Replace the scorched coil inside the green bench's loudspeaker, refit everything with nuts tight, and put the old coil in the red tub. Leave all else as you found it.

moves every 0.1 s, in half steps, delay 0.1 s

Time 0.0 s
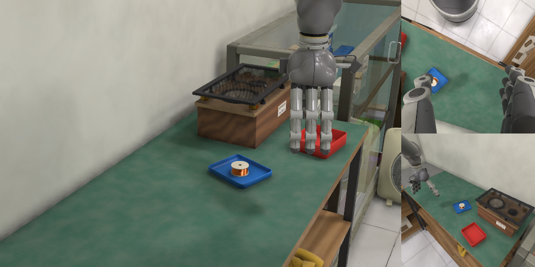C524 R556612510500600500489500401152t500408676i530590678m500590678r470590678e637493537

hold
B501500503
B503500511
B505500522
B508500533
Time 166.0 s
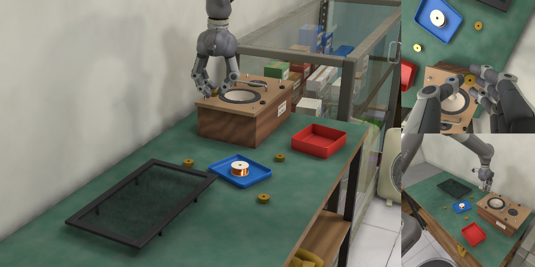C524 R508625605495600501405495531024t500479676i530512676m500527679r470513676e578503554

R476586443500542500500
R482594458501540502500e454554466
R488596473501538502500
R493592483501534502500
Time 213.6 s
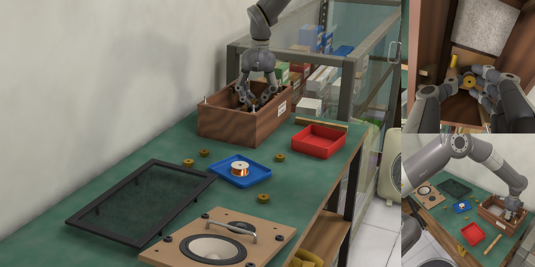C524 R545651658496600501402495517023t500479675i530516676m500525678r470514676e590522591

R497500504498394501500
R496500505500394500500
R495500503500394500500
R496500502500400500500
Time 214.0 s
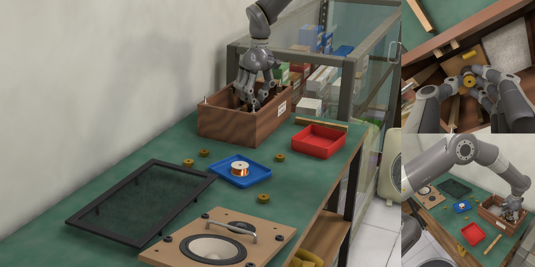C524 R545651659496600497420495441023t500479675i530516676m500525679r470514676e596524597

R496500500498438501500
hold
R497500499500498500500
hold
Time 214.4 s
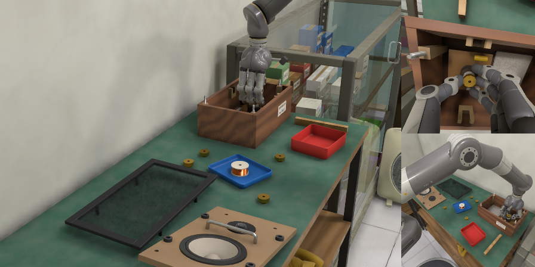C524 R545651659498600495456495410023t500479675i530516676m500525679r470514676e599526600

Rt500507498m500493498
R497498499t500502499m500498499
R497496499500504500500t500499500i500501500m500501500r500501500
R498496496500516500500t500498500i500502500m500502500r500502500
R499496498500536500500t500497500i500504500m500503500r500504500
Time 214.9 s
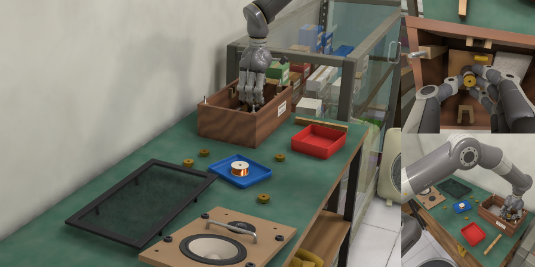C524 R545651659498600495456495410025t500478675i530516676m500527679r470514676e599526600

R501498497500568500500t500496500i500505500m500504500r500505500
R503500496500596500500t500495500i500508501m500502500r500509501
R503500496500606500500t500494500m500499500r500509502
R502500499500608500500t500496500i500506501m500498499e469490467
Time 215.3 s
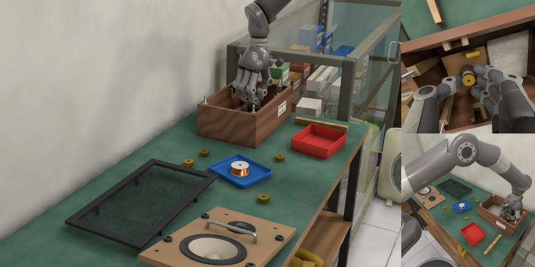C524 R545650659496600497419495441033t500473676i530521676m500530679r470520676e596523597

R500500500500610500500t500498500r500504501
R499498498502610499500i500502501
R501498497502608499500r500502500
R500500496500608500500
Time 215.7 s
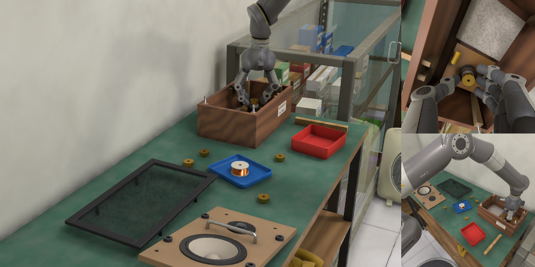C524 R545650658495600501402495520035t500470676i530527677m500528678r470526678e589522590

R498502496500608500500
R499500498500608500500
R497500499500610500500
R499500498500610500500
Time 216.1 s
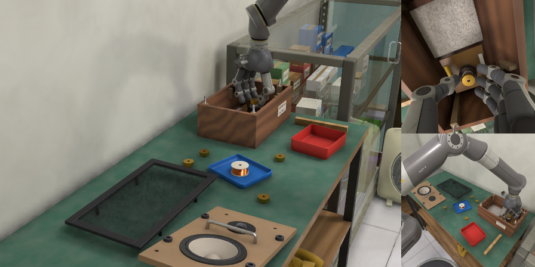C524 R545650658497600504449495586035t500470676i530527678m500528678r470528678e581523582

R497500499500608500500
R498500501500608500500
R498500501502608499500
R498502501502608499500
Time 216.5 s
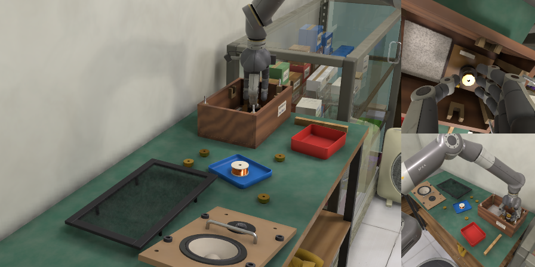C524 R544650658501600505530495595035t500470676i530527678m500528678r470528678e574529576

R496500502500608500500e472544481
R499500503500608500500
R499502503500608500500
R501500502500610500500
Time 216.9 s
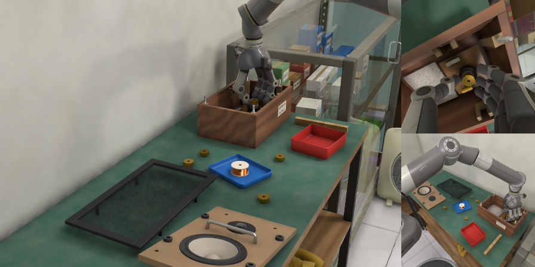C524 R544650658505600502590495543035t500470676i530527678m500528678r470528678e567538572

R499500503500608500500
R501500502500608500500
R501502502500610500500
R501500502500604500500
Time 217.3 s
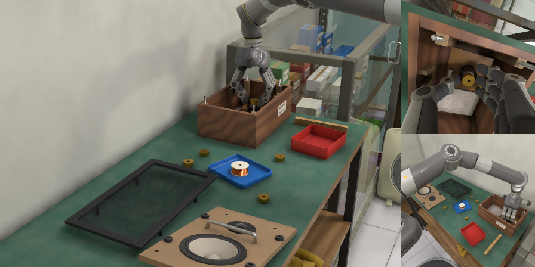C524 R544650659505600498592495461035t500470676i530527678m500528678r470528678e565546571

R501502502500578500500
R503506501500548500500e495520496
R500504500500522500500
hold
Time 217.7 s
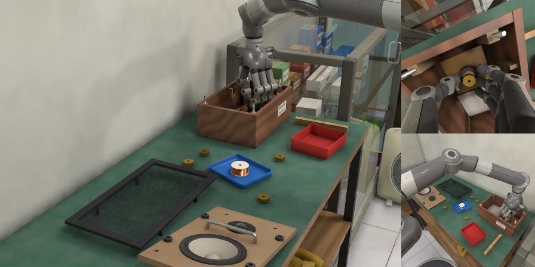C524 R544651659503600496554495416035t500470676i530527678m500528678r470528678e564551570

hold
hold
Rt500508500i500495500m500492500r500492500
Rt500510500m500490500r500490500
Rt500505500i500495500m500495500r500495500
